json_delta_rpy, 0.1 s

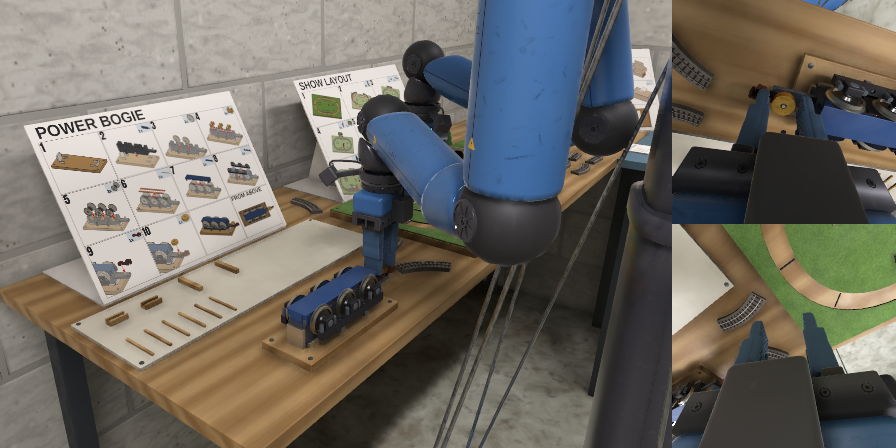R 281 -272 117, 0 0 -100, -64 -77 0, 40. L 274 -23 62, 0 0 -100, 21 98 0, 32. Base. Camera 33 772 460, 34 -86 -37, -93 -37 0

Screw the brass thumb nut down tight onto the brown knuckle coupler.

{"left": {"rotation": {"roll": 0.0, "pitch": 0.0, "yaw": 11.6}}}
